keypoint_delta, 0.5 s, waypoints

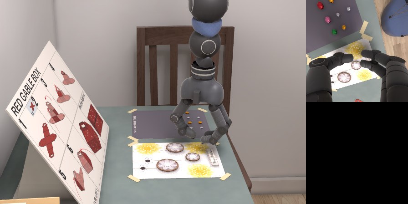R 128 593 1056, 0 100 0, 92 0 -39, 17, tips 0 -21 159, 15 19 160, -15 19 160. Base. Camera 1426, 0 42 91, 100 -1 0

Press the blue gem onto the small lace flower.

R480498575502499513498500488t500499500i500501500m500501500 B500500500
